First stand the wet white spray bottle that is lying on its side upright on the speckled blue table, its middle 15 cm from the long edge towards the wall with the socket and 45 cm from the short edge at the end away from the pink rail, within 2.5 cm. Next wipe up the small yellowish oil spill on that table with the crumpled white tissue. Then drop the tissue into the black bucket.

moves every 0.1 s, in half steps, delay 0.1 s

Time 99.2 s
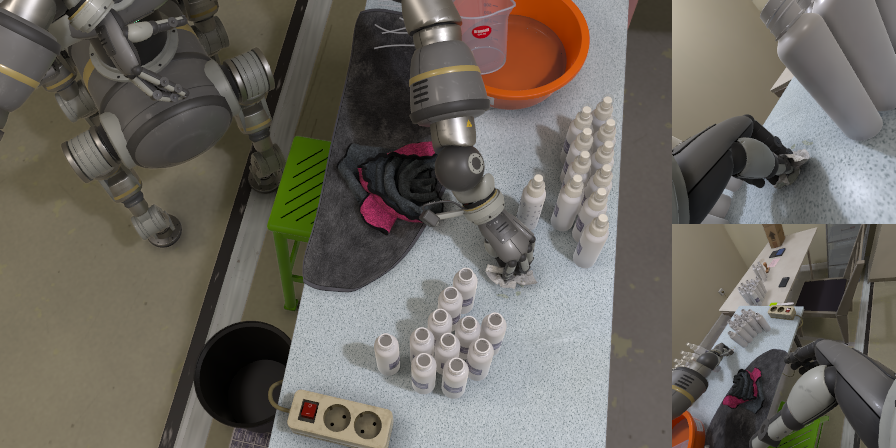C564 R425722420580555525496546411080t513490603i518589604m503590605r489590602l476588586e350721373 L540806370515598483438522575000t511460604i520458605m501459606r489462602l477460592e504739466

L482502476
L472502494
L470502513
L482502526
L499502531
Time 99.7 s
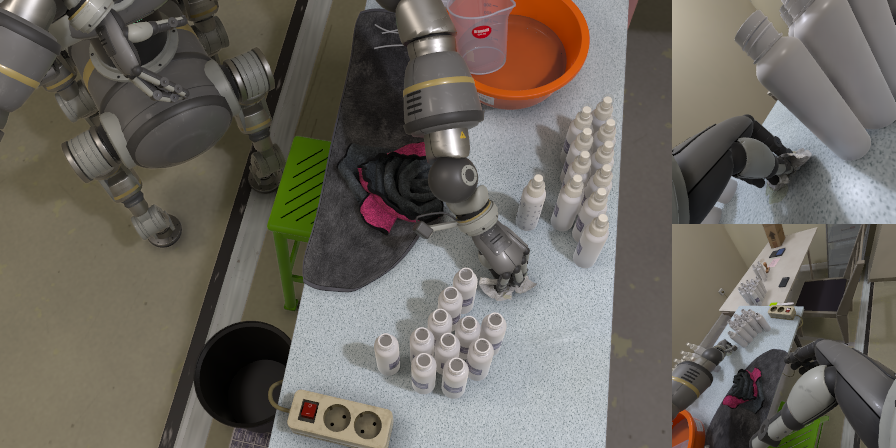C564 R425722420580555525496546411080t513490603i518589604m503590605r489590602l476588586e350721373 L536806366515597483438522576000t511460604i520458605m501459606r489462602l477460592e502738464

L517502522
L529502508
L529502488
L519502473
L501502469
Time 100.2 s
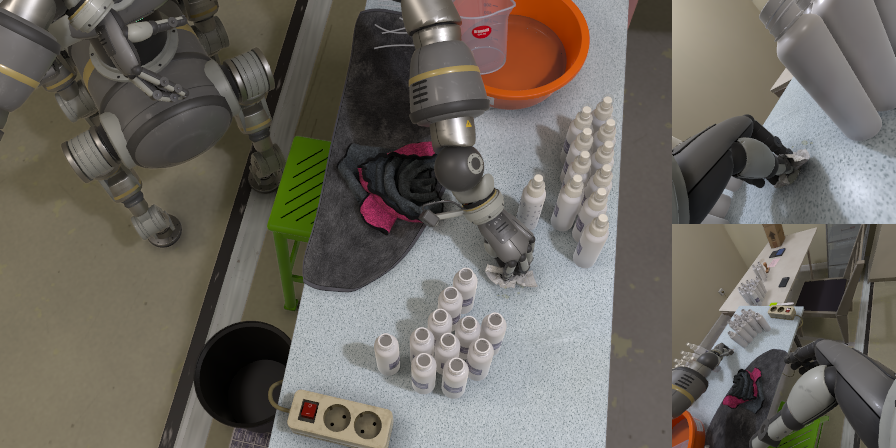C564 R425722420580555525496546411080t513490603i518589604m503590605r489590602l476588586e350721373 L540806370515598483438522575000t511460604i520458605m501459606r489462602l477460592e503738466

L483502475
L471502492
L467502510
L481502527
L497502532
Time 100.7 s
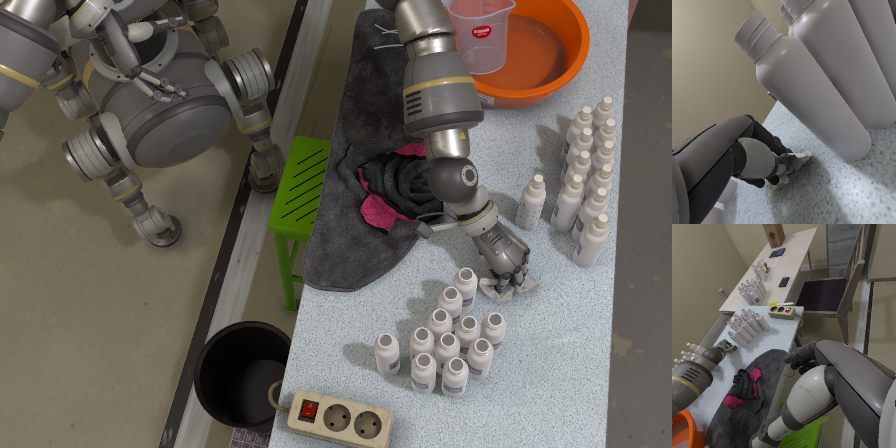C564 R425722420580555525496546411080t513490603i518589604m503590605r489590602l476588586e350721373 L536806366515598483438522575000t511460604i520458605m501459606r489462602l477460592e502738463

L518502524
L529502508
L529502488
L519502473
L502502470
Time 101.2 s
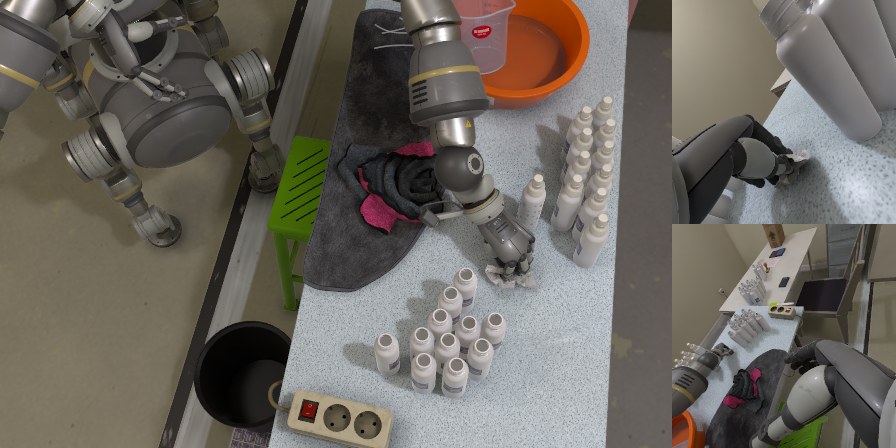C564 R425722420580555525496546411080t513490603i518589604m503590605r489590602l476588586e350721373 L540806370515598483438522575000t511460604i520458605m501459606r489462602l477460592e503738466

L483502475
L471502492
L469502509
L481502512
hold
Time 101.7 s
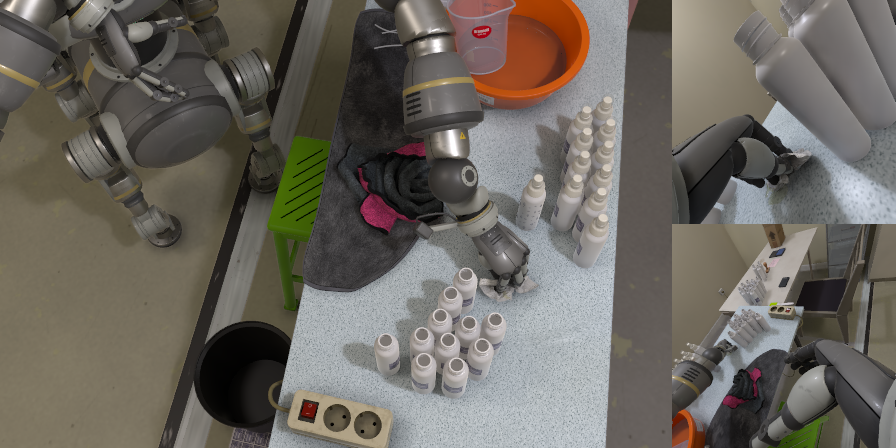C564 R425722420580555525496546411080t513490603i518589604m503590605r489590602l476588586e350721373 L536806366515597483438522575000t511460604i520458605m501459606r489462602l477460592e502738463

hold
L500502500
L500502503
L499502516
L504502528
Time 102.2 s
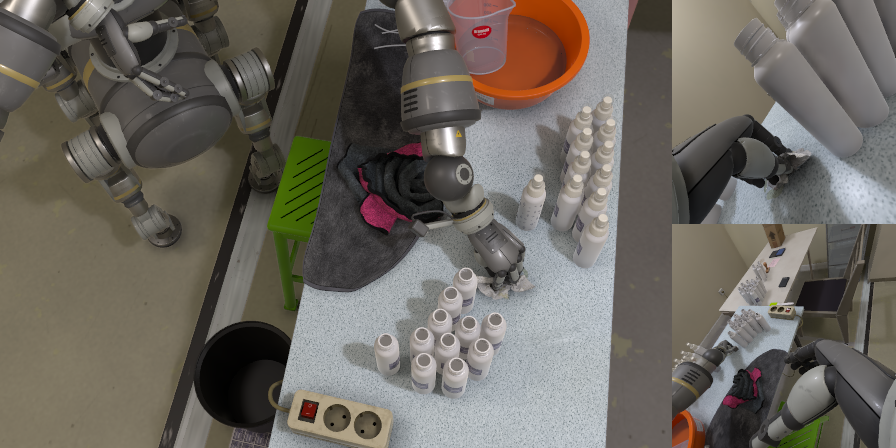C564 R425722420580555525496546411080t513490603i518589604m503590605r489590602l476588586e350721373 L535806367515597483438522575000t511460604i520458605m501459606r489462602l477460592e502737464

L520502525
L530502510
L530502490
L519502473
L503502468
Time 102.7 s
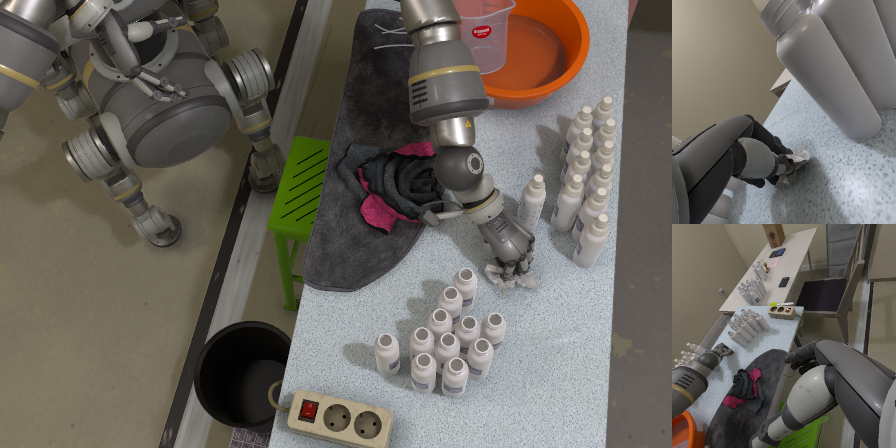C564 R425722420580555525496546411080t513490603i518589604m503590605r489590602l476588586e350721373 L540806370515598483438522576000t511460604i520458605m501459606r489462602l477460592e503737466

L485504474e493514480
L471504492e505514506
L470502510
L481502525
L494502532
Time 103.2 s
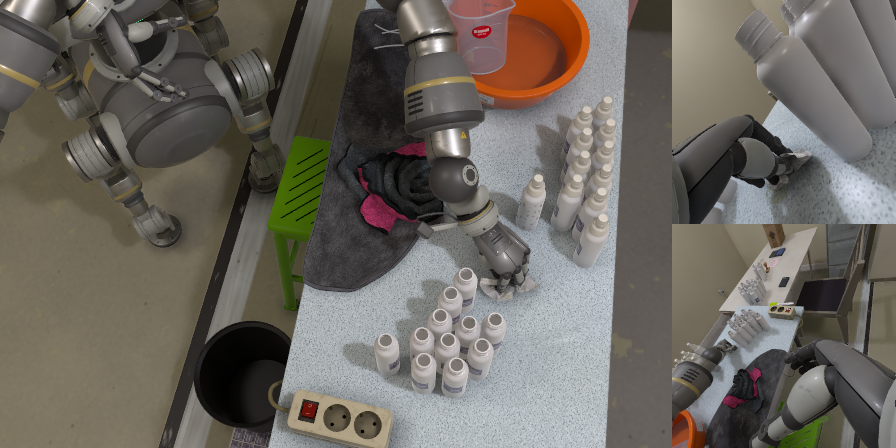C564 R425722420580555525496546411080t513490603i518589604m503590605r489590602l476588586e351721373 L536806366515597483438522575000t511460604i520458605m501459606r489462602l477460592e503739464

L515502526
L529502511
L530502490
L520502474
L501502469
